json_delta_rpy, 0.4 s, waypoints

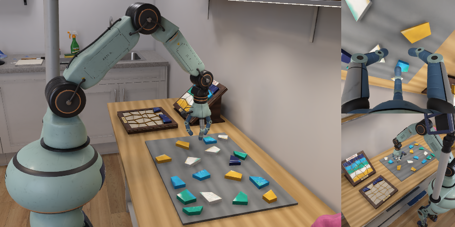R 518 102 77, 1 1 -100, 15 99 1, 52, tips 0 -34 146, 30 17 147, -30 17 147. Base. Camera 49 -1074 654, 26 90 -36, 96 -27 1

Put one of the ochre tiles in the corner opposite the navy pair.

{"arm": {"position": {"x": 26.6, "y": -147.2, "z": -0.3}, "rotation": {"roll": -0.6, "pitch": 0.6, "yaw": -3.1}, "thumb": {"thumb_x": 0.0, "thumb_y": 0.4, "thumb_z": 0.0}, "index": {"index_x": 0.0, "index_y": 0.1, "index_z": -0.1}, "middle": {"middle_x": 0.4, "middle_y": -0.3, "middle_z": -0.1}}, "base": {"forward": -0.2, "left": -0.2, "turn_left": 0.0}}
